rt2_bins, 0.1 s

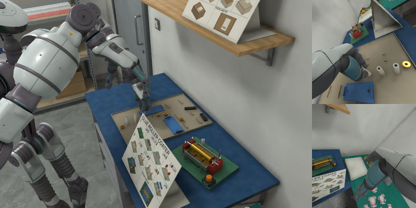R 637 -105 645, 0 0 -100, 100 0 0, 119, tips 21 -14 152, 30 130 154, 6 130 155. L 363 509 94, 0 0 -100, -90 43 0, 8, tips 21 -43 153, 30 -71 155, 6 -72 155. Base. Camera 1058 -808 1118, -34 76 -56, 92 38 -6

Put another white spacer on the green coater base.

0 128 128 128 128 128 128 0 128 128 128 128 128 128 128 128 128 129 128 144 128 128 128 255 128 129 129 128 128 128 128 128 128 128 128 128
